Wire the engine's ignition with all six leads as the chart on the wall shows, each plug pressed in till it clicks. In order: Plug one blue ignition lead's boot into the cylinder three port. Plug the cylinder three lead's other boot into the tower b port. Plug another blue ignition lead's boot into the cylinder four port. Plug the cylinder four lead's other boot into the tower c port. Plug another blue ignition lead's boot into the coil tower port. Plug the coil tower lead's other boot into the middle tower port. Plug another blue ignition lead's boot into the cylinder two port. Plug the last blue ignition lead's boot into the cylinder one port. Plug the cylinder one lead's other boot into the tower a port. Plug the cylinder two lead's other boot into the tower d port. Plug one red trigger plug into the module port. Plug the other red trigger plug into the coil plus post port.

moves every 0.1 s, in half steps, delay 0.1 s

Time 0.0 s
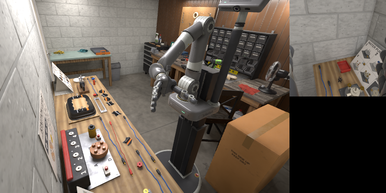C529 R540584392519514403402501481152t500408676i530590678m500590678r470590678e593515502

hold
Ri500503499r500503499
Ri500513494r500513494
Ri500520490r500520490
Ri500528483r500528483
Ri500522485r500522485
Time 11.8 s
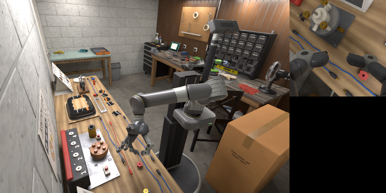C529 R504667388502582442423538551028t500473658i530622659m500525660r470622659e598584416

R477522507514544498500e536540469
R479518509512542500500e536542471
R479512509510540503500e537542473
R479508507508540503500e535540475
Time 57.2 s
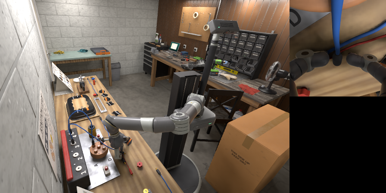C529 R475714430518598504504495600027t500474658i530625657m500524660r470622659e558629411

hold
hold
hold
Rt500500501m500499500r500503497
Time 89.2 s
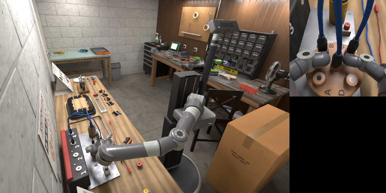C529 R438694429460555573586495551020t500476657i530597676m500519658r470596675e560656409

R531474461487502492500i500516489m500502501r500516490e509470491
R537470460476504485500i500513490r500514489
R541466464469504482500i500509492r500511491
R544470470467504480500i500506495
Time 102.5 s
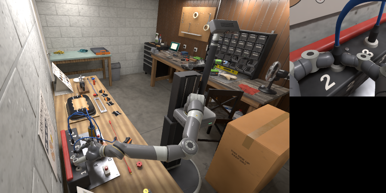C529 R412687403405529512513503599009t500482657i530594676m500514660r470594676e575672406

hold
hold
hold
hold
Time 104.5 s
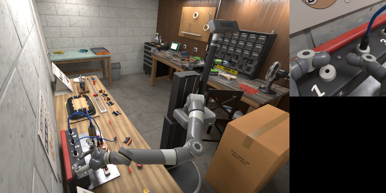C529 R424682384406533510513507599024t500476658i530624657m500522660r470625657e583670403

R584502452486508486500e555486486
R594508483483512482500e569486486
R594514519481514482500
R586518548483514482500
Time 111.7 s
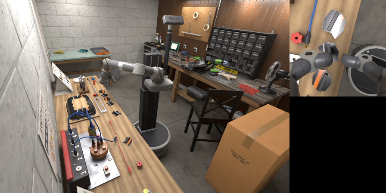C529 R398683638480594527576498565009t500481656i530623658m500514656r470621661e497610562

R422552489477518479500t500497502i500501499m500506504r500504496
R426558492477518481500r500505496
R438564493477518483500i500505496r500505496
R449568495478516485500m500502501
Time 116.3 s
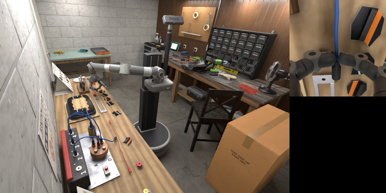C529 R376703635506600504588493547002t500485658i530607670m500510660r470610668e462623595

hold
R498500502
hold
hold
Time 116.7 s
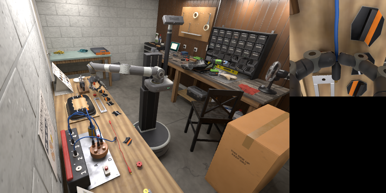C529 R376703635506600504588493547002t500485658i530608670m500510660r470607670e462624595

hold
R500476500500498502500
R498450500503496506500
R496430501507496507500
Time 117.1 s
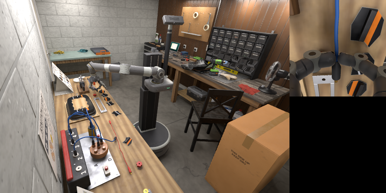C529 R375700635505600504587494548002t500485658i530608670m500510660r470607670e463620594

R494418499509496509500
R490408497512494510500e522466483
R490404497514492510500e520468485
R487404496514490512500i500499500e522468485
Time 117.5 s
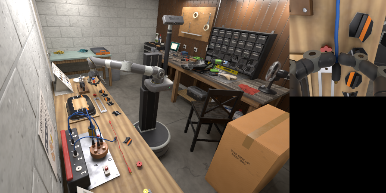C529 R374684635498599510586496551002t500485658i530608670m500510660r470607670e467614592

R486404498516490514500i500498501r500499500
R485410496516492514500i500499501
R485416494514492514500
R485422496514492512500r500501500
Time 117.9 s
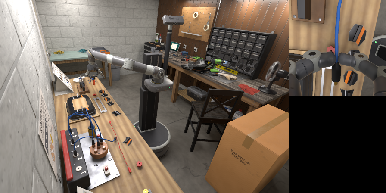C529 R370663635488597521583498556002t500485658i530607670m500510660r470606670e472607589

R486426498516492512500
R487434496514492512500i500500499
R491438495512492512500
R492438497512492510500
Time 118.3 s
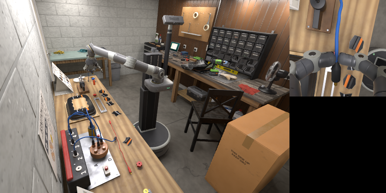C529 R367647634477593530579500562002t500485658i530606671m500510660r470607670e476603587

R492440497512494510500
R493442495510494511500e511492490
R493440497510494511500
R496440499509494509500
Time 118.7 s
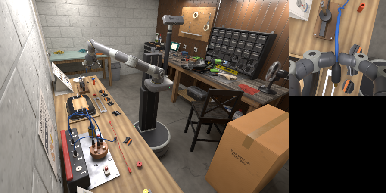C529 R365631633467587536575501566002t500485658i530607670m500510660r470607670e479599585

R498440498509494509500
R499438496509494509500
R503438495509496509500
R506438499509498509500
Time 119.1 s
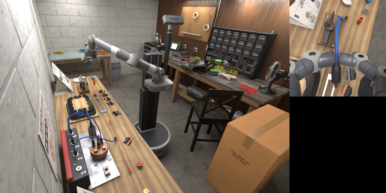C529 R364620633461583540572501569002t500485658i530607669m500510660r470607670e482596584

R508438499507498507500
R516436498507496507500
R524434499507498507500
R540436500505500505500e531480488
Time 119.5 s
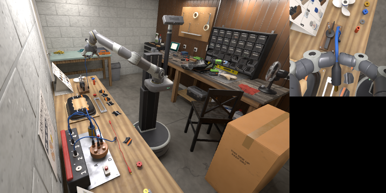C529 R367604633455577544570501571000t500485657i530607669m500508659r470607670e487591584

R553440503505500503500t500502500i500499501m500498499r500499500e540480480
R565450503i500497502m500497499r500497501
R577460503502502502500t500503499i500495503m500496498r500495503
R584472506t500503499i500493504m500495498r500493504
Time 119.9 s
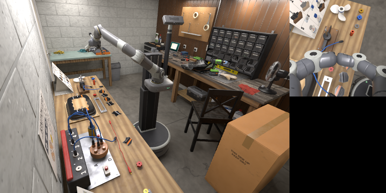C529 R379591633452575546570501571000t500487657i530605671m500507659r470605671e499585578

R586482506502504500500t500504498i500493504m500494497r500493504
R584488508t500503499i500492504m500496498r500492504
R578492509500506498500t500501500i500498501m500499500r500498501
R549496507i500505497r500505497
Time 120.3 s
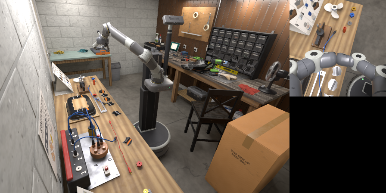C529 R398587634452574547571501570000t500487657i530597675m500506659r470597676e514582571

R516500502i500509495r500510495
Ri500510495r500510494
Ri500507496r500507496
Ri500505497r500505497
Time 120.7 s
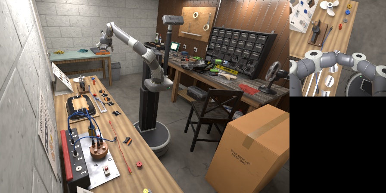C529 R402587635453574548572501569000t500487658i530605671m500507660r470605671e516582571

R502504498t500501499m500499499
R503520490495498497500t500497500i500506496m500504500r500506496
R503538477493498493500t500491500i500511492m500511500r500511492
R506554469490498489500t500488501i500514489m500515501r500514489
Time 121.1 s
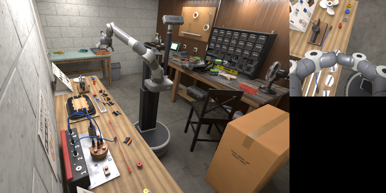C529 R402590633455576546572501569000t500486657i530611667m500509659r470612667e516582570

R507568461488496488500i500510492
R506582457486494486500t500495500i500506495r500506495
R507590452484496484500i500503498
R507594451483496482500
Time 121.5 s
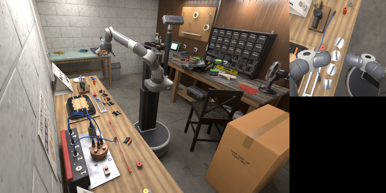C529 R404607624461584538570501571023t500476658i530623658m500522661r470624657e518584568

R507594451485494480500
R509594450485494482500
R509596452483496482500e489514493
R507596452483494482500e485516494
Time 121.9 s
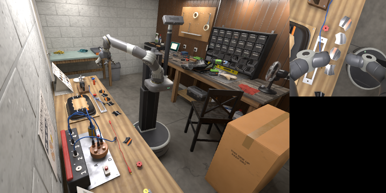C529 R405625614471591528568499574024t500475658i530625657m500523661r470625657e517586567

R506598455485494482500
R508596454485496482500
R508596456485496482500
R506598457485494482500
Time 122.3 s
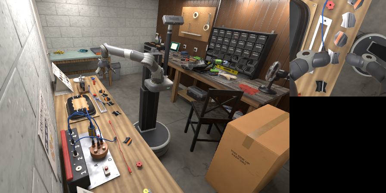C529 R407650602484598515565499576024t500475658i530625657m500523661r470625657e512590565

R506600459485494482500
R508600458486496484500
R507600461486496484500
R507600463488496484500
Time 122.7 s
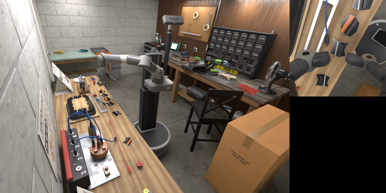C529 R409672593497600504562498579024t500475658i530625657m500523661r470625657e505596565

R505600465488498484500e459544498
R504596469488498484500e460546500
R503588477488498488500e462542501
R502574484490498489500
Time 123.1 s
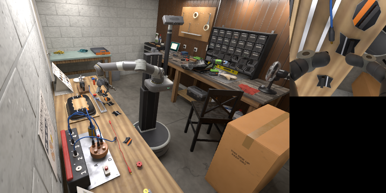C529 R410692586509600497560497580024t500475658i530625657m500523661r470625657e498604565

R503558490493500493500
R501532496495500497500
hold
hold
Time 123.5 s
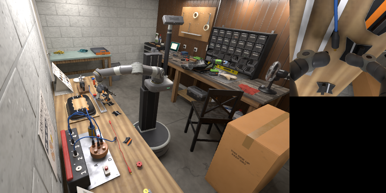C529 R410704583515598491559498581024t500475658i530625657m500523661r470625657e492610566

hold
R500518498495500497500
R500536498491500495500
R498540502493502497500
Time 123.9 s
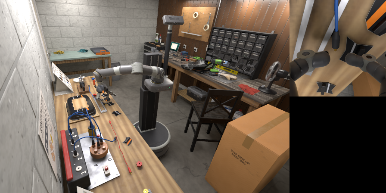C529 R411706583516598490559499581024t500475658i530625657m500523661r470625657e491610566

R500532502
R503524504
R505518505
R507512509
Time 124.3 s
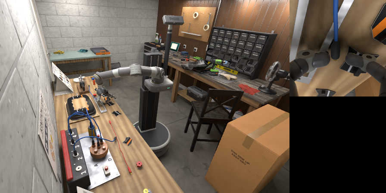C529 R411713583518598487560500580024t500475658i530625657m500523661r470625657e488614567

R507508509
hold
hold
R502506502t500504501m500495499
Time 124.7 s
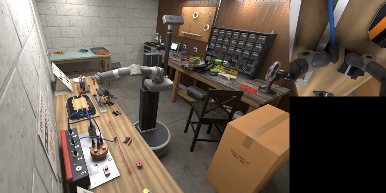C529 R412714585517598486560501580024t500476657i530625657m500523661r470625657e489614567

Rt500505501m500494499
hold
Rt500503501m500495500
Rt500502501m500495500
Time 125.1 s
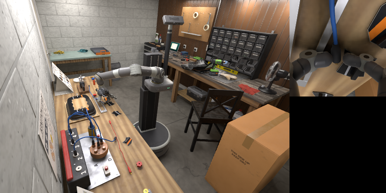C529 R412715585517598487560501580014t500480657i530625657m500517660r470625657e489614567

Rt500502501
Rt500498501m500495500
Rt500500499i500499501m500498499r500499501
Rt500502499i500495504m500495497r500496504
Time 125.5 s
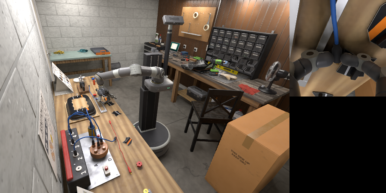C529 R412715585517598487560501580010t500481658i530625657m500514660r470625657e489614567

Rt500504498i500493506m500494496r500493506
Ri500493506r500492507
R500496500t500505498i500492506m500492496r500490508
R500490500i500492506r500492505
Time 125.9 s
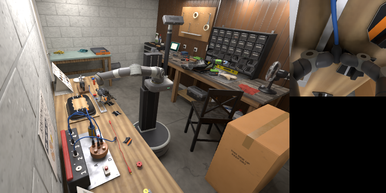C529 R412715585517598487560500580010t500481657i530619662m500514660r470616664e489614567

R500482498t500504499i500492506m500493497r500494504
R497480496t500503499i500492505m500494498r500497502
R495482493t500502499i500492505m500497498r500495503
R492486489i500495503r500498501
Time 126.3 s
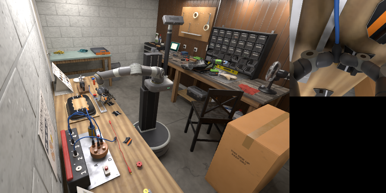C529 R411711584517598487560500580009t500481658i530609669m500513660r470609669e489612567

R493492493i500497502m500497498r500500499
R498496498i500499500r500501499
hold
Ri500502499
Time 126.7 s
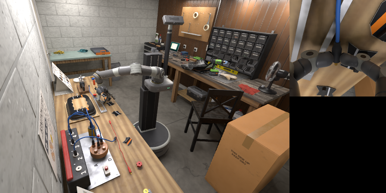C529 R410710583517598487560500580009t500481658i530605671m500514660r470608670e489612567

hold
R500500500
R492500497501506496500
R477500491502516488500
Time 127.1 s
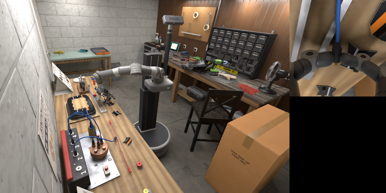C529 R410710583518597487561499579009t500481658i530607670m500514660r470607670e488613568

R470504488504518485500t500503499
R477512491502516488500t500503498i500499501m500496498r500498501
R489512493501510492500t500504498i500497501m500495498r500495503
R496510499i500496502m500494498r500493504
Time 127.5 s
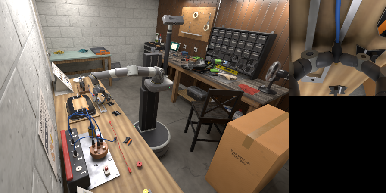C529 R405711581526596487569491572009t500481658i530607670m500514660r470606670e482618572

R500506500i500496502m500495498r500493504
Rt500502499i500496502m500497499r500497502
Rt500503498i500498501m500496498r500501499
Rr500501499
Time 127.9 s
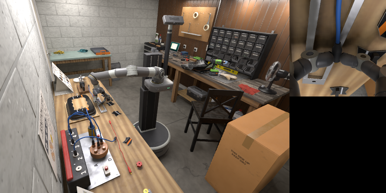C529 R405712581526596486569491571009t500481658i530602673m500514660r470600674e480619572

Rt500504498i500497501m500495497r500499500
Rt500502499i500499501m500497499
R500504500498500500500t500500501i500501500m500499500r500500501
R500506502496500499500t500498500m500502500
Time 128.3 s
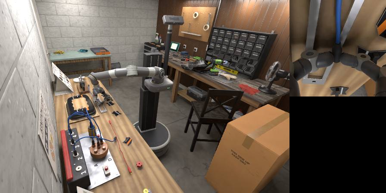C529 R405712581526596486569491571009t500481658i530601674m500514660r470600674e480619572

R500510502492502499500t500497500m500503500
R500510502490502499500t500495500m500505500r500499500
R500512502490500499500i500499500
R500512500490500499500t500498500
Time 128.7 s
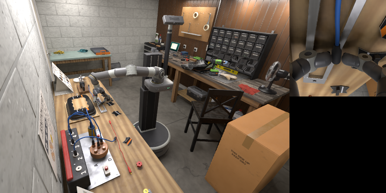C529 R405713581527595482570494571016t500478658i530606671m500517660r470600674e479619574

hold
Rt500501500i500492504
hold
Ri500492505
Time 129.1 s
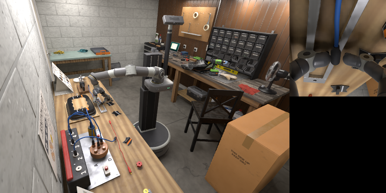C529 R405713581528594481570494571018t500477658i530608669m500519660r470600674e478619575

hold
Ri500491505
R502508500498500500500i500489506
R502506500506500497500i500488507
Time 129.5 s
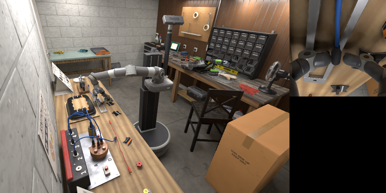C529 R405713581528594481570493571018t500477658i530607669m500519660r470600674e478619575

R500504500508500497500i500488507
Ri500488507
Ri500490505
hold
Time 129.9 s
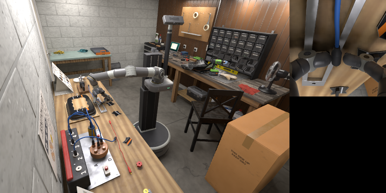C529 R405714581531594486570487571018t500477658i530600674m500519660r470600674e477621575

hold
Ri500493503
hold
Ri500494503
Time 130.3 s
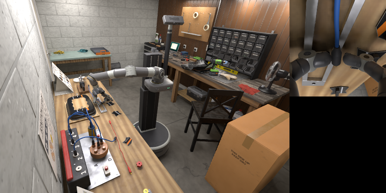C529 R405714581531594486570487571018t500477658i530599674m500519660r470600674e477621575

Rt500504500i500521486m500497500r500525483
Rt500505500i500524484m500495500
Rt500505500i500522484m500495500
Rt500499500m500499499
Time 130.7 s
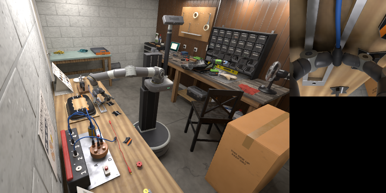C529 R405714581530594485570488571013t500480658i530621660m500516661r470623659e477621575

Rt500502499i500501499m500495497r500500499
Rt500505497i500494505m500490494r500496504
R500500500t500508496i500492506m500487493r500492507
R500492500i500492506r500492507
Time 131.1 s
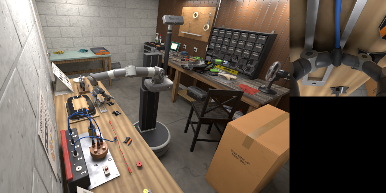C529 R405714581530594485570489571011t500480657i530620661m500515659r470620661e477621575

R500482500t500508496i500492506m500488494r500491506
R498470500i500492505r500493505
R496466501i500492505r500496503
R492462499i500492505
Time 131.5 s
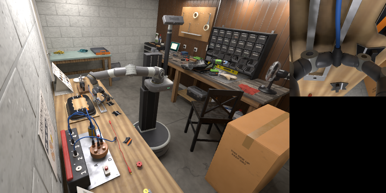C529 R405709581530594485570489571011t500481657i530610668m500515659r470607671e478619575

R488460498i500492504r500501499
R492472499i500492504
Ri500493504
R500500498r500497501
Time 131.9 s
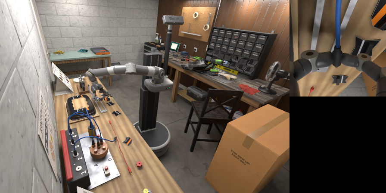C529 R403703581530594485570489571011t500481657i530601673m500515659r470607671e477615577

Ri500496503r500496502
Ri500496502r500495503
R500496500t500509496i500498501m500485493r500495503
R494480499503500504500t500515492i500501499m500477487r500497502
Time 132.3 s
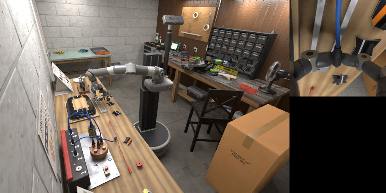C529 R403703581530594485570489571011t500481657i530596676m500515659r470603673e477615577

R486460498505502509500t500517490i500501499m500473483
R480440499508504515500t500518489m500472482r500499500e524480484
R474426502513506518500t500518489i500499501
R471416506515506522500r500499500
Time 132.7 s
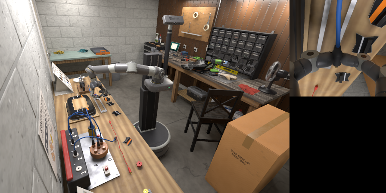C529 R399693581522597489572491569009t500482657i530596675m500514659r470600674e480612576

R467408513518506524500i500498501r500497501
R467406521518506524500
R465406525519508523500r500496502
R468410531521508521500
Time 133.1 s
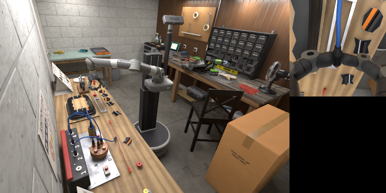C529 R390670585502600503577496563009t500482657i530594676m500514660r470597675e487604573

R468412533521506521500
R469412539523506521500
R470414543523506521500e506498497
R472420544523506519500
